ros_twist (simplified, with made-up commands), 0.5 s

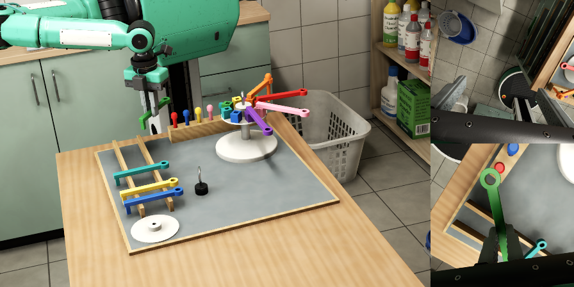R 437 -273 1001, 1 -1 -100, 79 61 0, 13. L 569 348 1238, 0 0 -100, 0 -100 0, 110. Base. Camera 2109 -819 1794, -81 35 -46, 44 89 -9

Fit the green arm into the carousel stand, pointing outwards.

right_twist: {linear: {x: 0.047, y: 0.173, z: 0.059}, angular: {x: -0.02, y: 0.01, z: 1.71}}
right_gripper: {position: 0.000}
left_twist: {linear: {x: 0.000, y: 0.001, z: 0.000}, angular: {x: 0.00, y: 0.00, z: 0.00}}
left_gripper: {position: 0.110}
cmd_vel: {linear: {x: 0.000, y: 0.000}, angular: {z: 0.000}}
